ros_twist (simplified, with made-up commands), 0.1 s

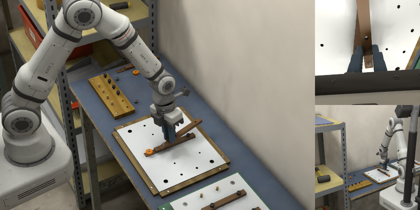R 479 -194 73, 3 -18 -98, 16 -97 18, 17. Base. Camera -238 -1203 1344, 41 62 -67, 84 -55 0

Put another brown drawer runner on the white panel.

twist: {linear: {x: -0.116, y: -0.152, z: -0.066}, angular: {x: 0.02, y: -0.04, z: -0.63}}
gripper: {position: 0.000}
cmd_vel: {linear: {x: 0.000, y: 0.000}, angular: {z: 0.00}}
